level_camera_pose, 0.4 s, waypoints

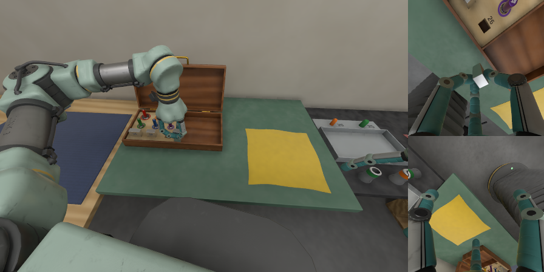R 400 330 138, -1 100 0, -96 -1 -26, 142, tips 0 -82 147, 71 41 147, -71 41 147. L -99 410 374, 0 100 -1, 20 1 98, 11, tips 0 24 146, 5 -6 143, -5 -6 143. Base. Head 15 48. Camera 1387, 0 75 67, 100 0 0
R600582284499600500404499474142t500500500i500500500m500500500 L475602343500600499520501598011t500500500i500500500m500500500 B500500500 E500500

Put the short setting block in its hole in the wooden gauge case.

L462609359500600500508500600008t500477489i481515484m520515483 E499500
